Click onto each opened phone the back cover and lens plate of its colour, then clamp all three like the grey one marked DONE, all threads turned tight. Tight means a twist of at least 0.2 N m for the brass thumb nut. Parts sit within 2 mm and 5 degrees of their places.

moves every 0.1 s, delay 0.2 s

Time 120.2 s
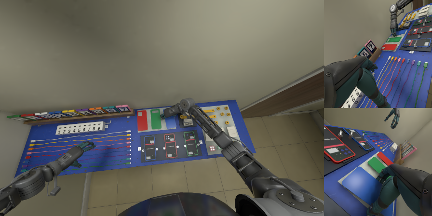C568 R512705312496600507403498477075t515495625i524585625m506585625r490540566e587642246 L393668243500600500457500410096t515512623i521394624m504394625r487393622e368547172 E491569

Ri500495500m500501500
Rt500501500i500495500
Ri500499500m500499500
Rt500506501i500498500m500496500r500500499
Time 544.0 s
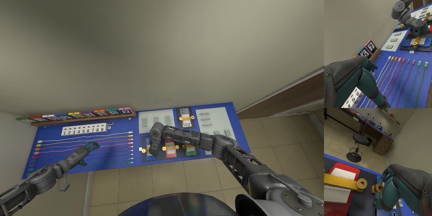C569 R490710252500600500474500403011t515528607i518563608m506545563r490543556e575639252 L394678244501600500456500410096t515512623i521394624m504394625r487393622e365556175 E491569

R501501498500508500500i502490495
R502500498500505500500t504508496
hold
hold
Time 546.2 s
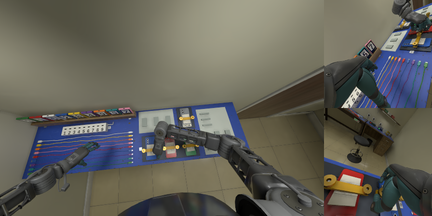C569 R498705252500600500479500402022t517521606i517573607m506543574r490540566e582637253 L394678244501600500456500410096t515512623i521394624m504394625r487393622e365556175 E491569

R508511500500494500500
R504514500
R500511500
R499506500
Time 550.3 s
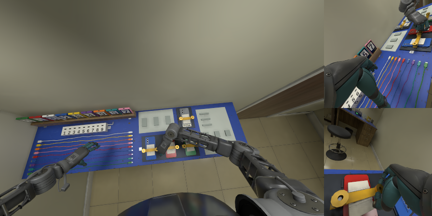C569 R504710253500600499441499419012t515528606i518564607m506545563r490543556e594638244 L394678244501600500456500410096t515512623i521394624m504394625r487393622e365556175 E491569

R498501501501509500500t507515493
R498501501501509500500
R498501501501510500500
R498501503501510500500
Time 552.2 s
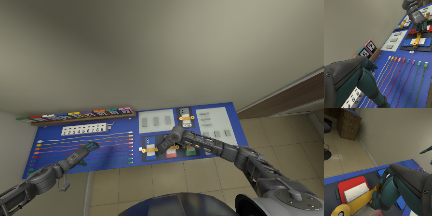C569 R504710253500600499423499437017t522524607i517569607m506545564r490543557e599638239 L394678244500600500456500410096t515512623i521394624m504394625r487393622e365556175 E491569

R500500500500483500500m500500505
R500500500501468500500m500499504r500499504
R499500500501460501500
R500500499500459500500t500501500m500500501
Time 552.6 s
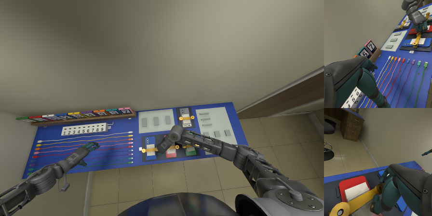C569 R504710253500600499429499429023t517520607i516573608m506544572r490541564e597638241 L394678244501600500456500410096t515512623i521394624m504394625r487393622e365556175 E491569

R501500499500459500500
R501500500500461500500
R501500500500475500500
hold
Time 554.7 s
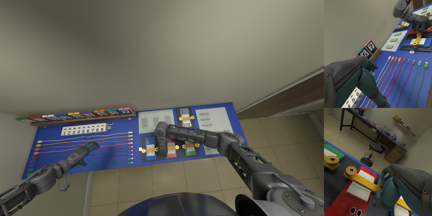C569 R504710254501600500501500400008t515530605i519563606m506544568r490540561e581636255 L394678245501600500456501410096t515512623i521394624m504394625r487393622e365556175 E491569

R497500497500509500500t505514493i499489494m500500497r500501498
R497500497500509500500t504512494i497490495r500501498
R495500497500509501500t504511495i499492497m500501498
R494499499500509501500t500508496i499495498r500501499
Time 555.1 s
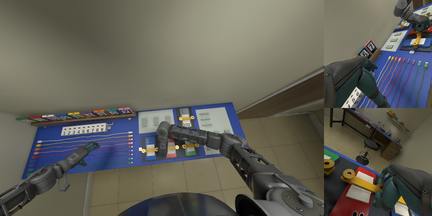C569 R505710254500600500490500400008t516530606i520563606m506544565r490541558e583637254 L394678244501600500456501410096t515512623i521394624m504394625r487393622e365556175 E491569

R493498499500509500500t500507497i500496499r500501499
R493499499500509500500t500506497i500497499
R492499500500509501500t499505498i500498500
R492498501500509501500t498503498i500499500
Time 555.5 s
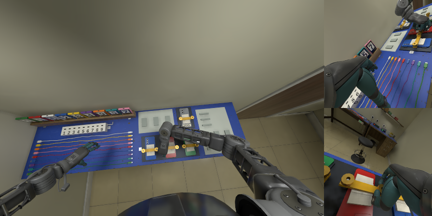C569 R505711253501600500478500402007t520532605i518561606m506545563r490542556e586637252 L394678244501600500456501410096t515512623i521394624m504394625r487393622e365556175 E491569

R492498501500509501500t498502499i500500501
R493499500500509500500i500499500
Rt497502498
hold
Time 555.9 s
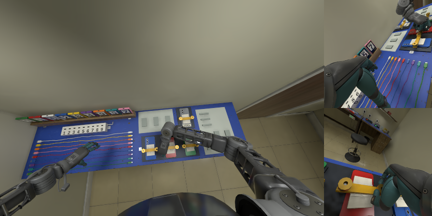C569 R505710253500600499467499406007t521532606i518563607m506545563r490543556e589637250 L394678244501600500456501410096t515512623i521394624m504394625r487393622e365556175 E491569

hold
Rt498501499
Rt500500501i500499500
Rt500498500i500502500
Rt500496500i500505500
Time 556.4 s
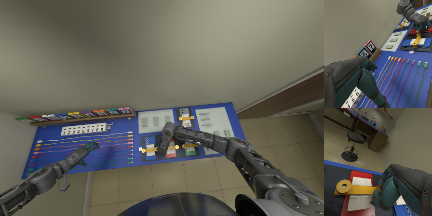C569 R505710253500600499462499407009t521531606i518563607m506545563r490543556e589637249 L394678244501600500456501410096t515512623i521394624m504394625r487393622e365556175 E491569

Rt497491500i499509500m500499503r500499503
Rt495491500i499508500m500499507r500498506
Rt494492500i499504501m500498507r500497507
Rt496498500m500499507r500498506
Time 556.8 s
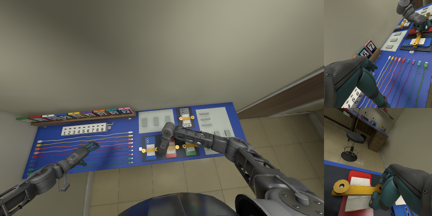C569 R503710253500600499462499408019t521523607i517570607m506544564r490542557e589637249 L394678244500600500456500410096t515512623i521394624m504394625r487393622e365556175 E491569

R501496501t498501500m500500505r500500505
R501488500t500503500
R506486501500497500500m500501502
R514490502500493500500r500500501
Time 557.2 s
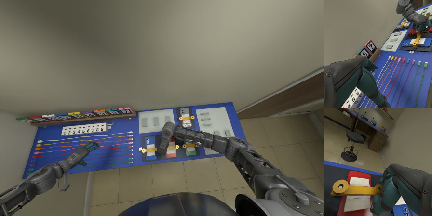C569 R503709253500600499462499408023t516520607i517572608m506543573r490540565e589637249 L394678244500600500456500410096t515512623i521394624m504394625r487393622e365556175 E491569

R523495503500489500500m500500501
R531498502500484500500
R535499503500482500500
R536499504500482500500
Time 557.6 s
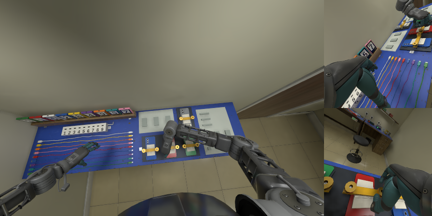C569 R510705254500600500473500404022t517522607i517572608m506544574r490540566e593635251 L394678244501600500456500410096t515512623i521394624m504394625r487393622e365556175 E491569

R532500503500484500500
R525504502500487500500
R515509502500491500500
R506514501
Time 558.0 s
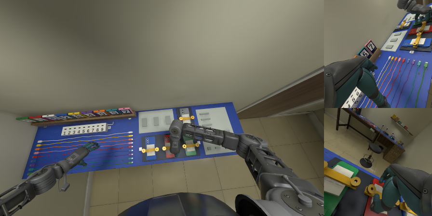C569 R525705255499600500498500400021t517522607i517572608m506543574r490540566e600631253 L394678244501600500456500410096t515512623i521394624m504394625r487393622e365556175 E491569

R501513500
hold
R500502500
hold
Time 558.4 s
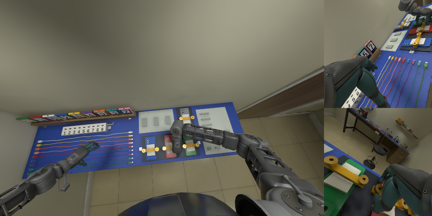C569 R527710255499600500504500400021t517522607i517572608m506543574r490540566e600631253 L394678244500600500456500410096t515512623i521394624m504394625r487393622e365556175 E491569

hold
Rt500502499i500498499
R499500501t500506499i501493498m500500498r500500498
Rt501510500i501495500m500501500r500499500
Rt500503501i500496501m500500501r500500501
Rt500496500i500496501m500500501r500500501
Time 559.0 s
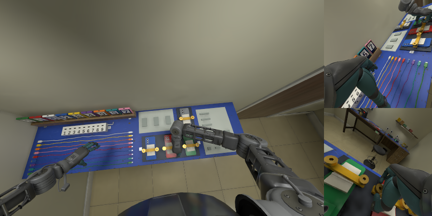C569 R527710255500600500503500400018t517523606i517570607m506543574r490540566e600631253 L394678244500600500456500410096t515512623i521394624m504394625r487393622e365556175 E491569

Rt500497499i500498499
Rt501509496i502490495m500500498r500500498
Rt502520492i504483490m500500497r500500497
R500500500t502523490i504480488m500500497r500500497
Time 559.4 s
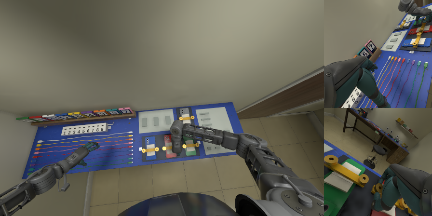C569 R527710255500600500503500400015t517524606i517565608m506544574r490540566e600631253 L394678244500600500456500410096t515512623i521394624m504394625r487393622e365556175 E491569

Rt502520491m500500497r500500497
R501500500500503500500t502521491i499480489m500500497r500500497
R500500499500506500500t503520491i501481490m500500497r500500497
R500499499500508500500t503518492i502483491m500500497r500500497
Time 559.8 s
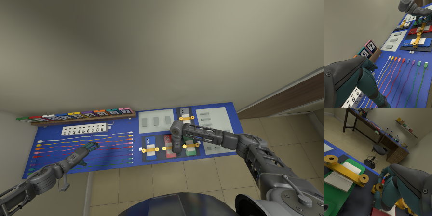C569 R527710255500600500503500400010t517529605i520563606m506544571r490540563e600631253 L394678244501600500456500410096t515512623i521394624m504394625r487393622e365556175 E491569

R499500499499509500500t503516493i502484492m500500497r500501497
R500500499499509500500t503513494i501486493m500500497
R500500499500508500500t503512494i501487494m500500497r500501498
R499501499500508500500t504510495i502488494m500500497r500501498
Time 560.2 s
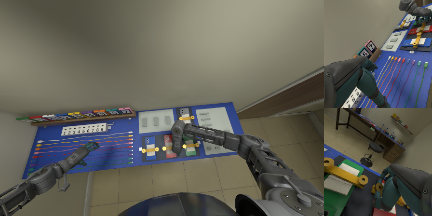C569 R527710256500600500493500400010t516529606i519563607m506544567r490540559e602631251 L394678244500600500456500410096t515512623i521394624m504394625r487393622e365556175 E491569

R499501499500509500500i501489495m500501498
R499501499500509500500t504509496i501490495r500501499
R499501499500509500500i502490496m500501499r500501499
R499501499500509500500t505508496
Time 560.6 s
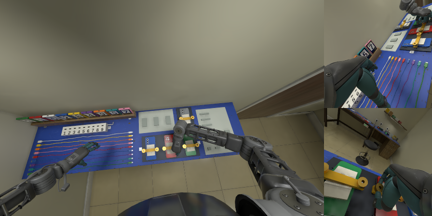C569 R527710256500600500481499402010t515529606i518564607m506544564r490542557e604630249 L394678244501600500456500410096t515512623i521394624m504394625r487393622e365556175 E491569

R500500499500509500500
R500501499500509500500
R500501499500508500500
R501501499500506500500t505509496i501489495
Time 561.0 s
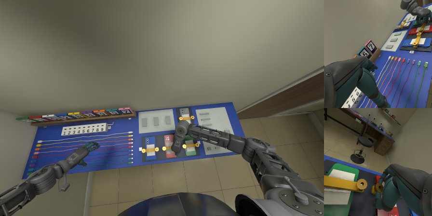C569 R527710256500600500470500405011t515529606i519564608m506545563r490543556e606630247 L394678244501600500456500410096t515512623i521394624m504394625r487393622e365556175 E491569

hold
hold
hold
R503501498500503499500
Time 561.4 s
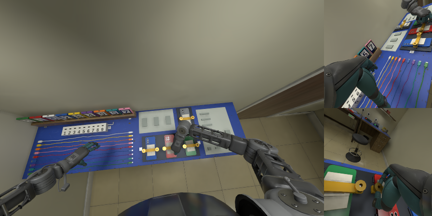C569 R526710256499600500463500407011t516529606i518564608m506545563r490543556e607630246 L394677244500600500456500410096t515512623i521394624m504394625r487393622e365556175 E491569

R502501498500507499500
R502501498500509500500
R503500498499509500500
R503500498499508500500
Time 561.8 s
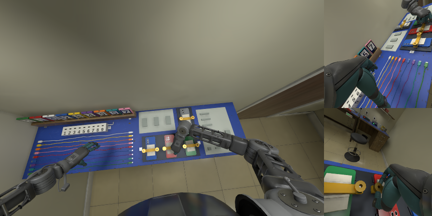C569 R526710256500600500459500409010t516529606i518563607m506545563r490543556e608630245 L394677244500600500456500410096t515512623i521394624m504394625r487393622e365556175 E491569

R503501498500508500500t505508496i501491496
R503501498500509500500
R503501498500509499500
R503501497500509499500
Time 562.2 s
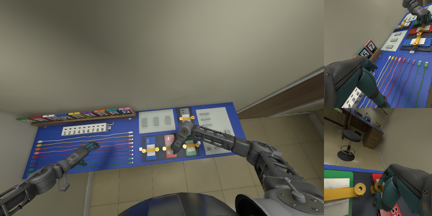C569 R526710256499600500448499414010t515529606i518563607m506545563r490543556e610629243 L394677244500600500456500410096t515512623i521394624m504394625r487393622e365556175 E491569

R503501497500509500500
R504501496499508500500
R504501496499508500500i501492497
R504501496500508499500t506506497i501493497
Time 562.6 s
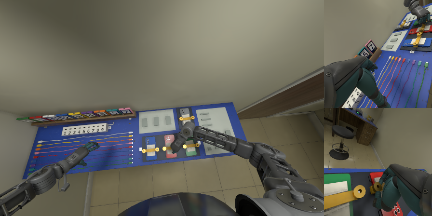C569 R526710257499600500438500422009t515530606i518563607m506545563r490543556e612629241 L394677245500600500456500410096t515512623i521394624m504394625r487393622e365556175 E491569

R504501495500508499500
R503501495500505500500i501493497
Rt504505497i501493497
hold
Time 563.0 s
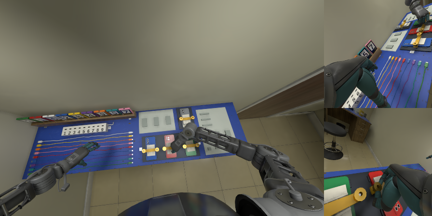C569 R526710257500600500429500429010t517530606i518563608m506545563r490543556e614628239 L394677245500600500456501410096t515512623i521394624m504394625r487393622e365556175 E491569

hold
Rt502502499i500496499
Rt500501500i500499500
Rt500498500i500502500
Rt500495501i499504499
Rt501491499i499508499m500499503r500499502
Rt501492500i499508500m500499507r500499505
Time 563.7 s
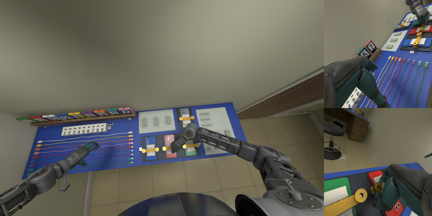C569 R526710257499600500428499430011t515529607i517565608m506545563r490543556e614628239 L394678245500600500456500410096t515512623i521394624m504394625r487393622e365556175 E491569

Rt501494499i499505500m500498507r500499506
Rt500499500i500501500m500499507r500499505
R501500500500488500500t500502500m500500505r500499505
R501500499500467500500r500499504
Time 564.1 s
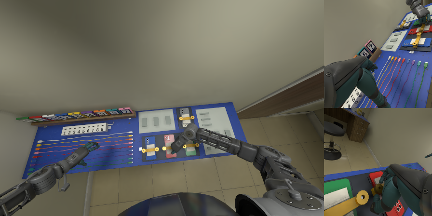C569 R527710256499600500428499430024t517519607i517573608m506543568r490542560e615628238 L394678244500600500456500410096t515512623i521394624m504394625r487393622e365556175 E491569

R499500500500451500500m500501502r500499503
R499500500500445500500
R501499500500456500500m500500501
R501499501500477500500
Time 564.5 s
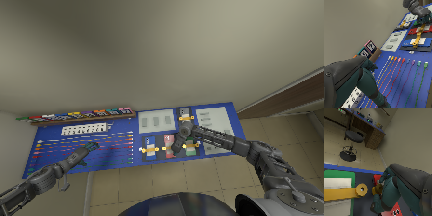C569 R527710255499600500461500408022t516521607i517573607m506543573r490540565e608630246 L394678244500600500456500410096t515512623i521394624m504394625r487393622e365556175 E491569

R501500500
hold
hold
Rt500502500i500498500
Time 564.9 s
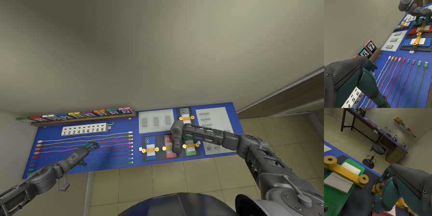C569 R527710255499600500501500400022t517522607i517573607m506543574r490540566e600631252 L394678244500600500456500410096t515512623i521394624m504394625r487393622e365556175 E491569

Rt501507498i501493498m500500498r500500498
Rt500503499i500497499m500500499r500501500
Rt501508498i501493498m500500498r500501498
R500500499t500496501i500497502m500500501r500500502
Rt500496501
